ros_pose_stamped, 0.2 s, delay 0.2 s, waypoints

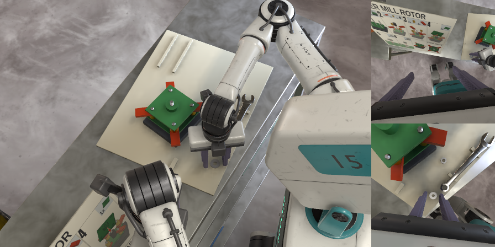R 319 -203 25, 0 0 -100, -94 -34 0, 40. L 353 118 346, 0 0 -100, 0 -100 0, 128. Base. Camera 235 343 1221, 14 -47 -87, -97 -23 -3
right_pose: {position: {x: 0.3189, y: -0.2029, z: 0.0247}, orientation: {x: 0.819, y: -0.574, z: -0.001, w: 0.002}}
right_gripper: {position: 0.0396}
left_pose: {position: {x: 0.3534, y: 0.1179, z: 0.3462}, orientation: {x: 1.000, y: 0.000, z: 0.000, w: 0.001}}
left_gripper: {position: 0.1280}
base: {forward: 0.0000, left: 0.0000, turn_left: 0.000}

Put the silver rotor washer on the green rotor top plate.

right_pose: {position: {x: 0.3189, y: -0.2029, z: 0.0187}, orientation: {x: 0.816, y: -0.578, z: 0.000, w: -0.004}}
right_gripper: {position: 0.0406}
left_pose: {position: {x: 0.3534, y: 0.1181, z: 0.3458}, orientation: {x: 1.000, y: 0.000, z: 0.000, w: 0.001}}
base: {forward: -0.0002, left: 0.0000, turn_left: 0.000}
